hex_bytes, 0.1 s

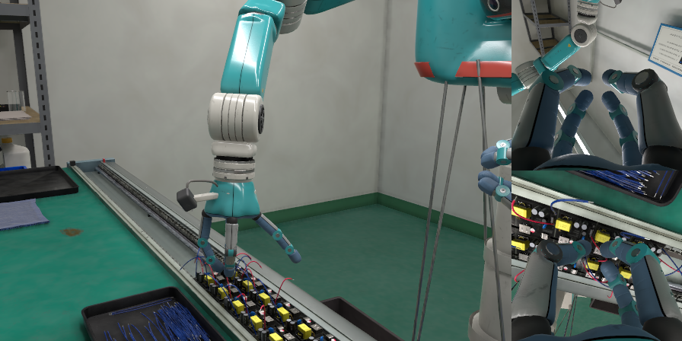R -39 286 646, -6 99 -9, -6 8 99, 18, tips 0 -16 123, 14 0 123, 0 15 123, -97 0 107. L 253 112 495, -91 -3 42, -29 76 -59, 18, tips 0 17 123, 17 0 123, 0 -15 123, -17 0 123. Camera 348, 0 22 98, 100 0 0

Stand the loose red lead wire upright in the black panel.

80B7F6782800800800D88800800800800800800800800800800800800800800800800800800DB0800800800800800800800800800800800800
